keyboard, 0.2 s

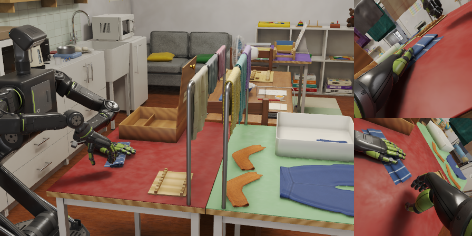R -307 693 1632, 0 100 0, 89 0 46, 50, tips 15 14 125, 21 79 126, 4 80 125, -12 80 122, -27 82 109. L -276 793 1815, 45 87 -20, -82 49 30, 29, tips 55 -104 74, 27 -143 97, 4 -153 102, -18 -145 98, -40 -123 85. Base. Camera 1527, 0 30 95, 100 1 0

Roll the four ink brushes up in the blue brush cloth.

L> f1 x1
